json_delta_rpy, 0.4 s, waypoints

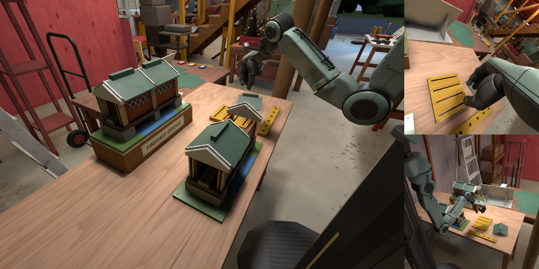R 430 320 200, -1 1 -100, 97 23 0, 30, tips 20 32 149, 30 81 150, 8 81 149, -13 49 79. Base. Camera -385 478 508, 81 4 -59, 6 -100 2

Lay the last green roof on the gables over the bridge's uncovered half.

{"arm": {"position": {"x": 141.1, "y": -47.0, "z": -32.6}, "rotation": {"roll": -0.4, "pitch": -0.2, "yaw": -17.9}, "thumb": {"thumb_x": -0.1, "thumb_y": 0.1, "thumb_z": 0.0}, "index": {"index_x": 0.0, "index_y": -0.1, "index_z": 0.0}, "middle": {"middle_x": 0.0, "middle_y": 0.1, "middle_z": 0.0}, "ring": {"ring_x": 0.0, "ring_y": -0.1, "ring_z": -0.4}}, "base": {"forward": 0.1, "left": 0.0, "turn_left": 0.0}}
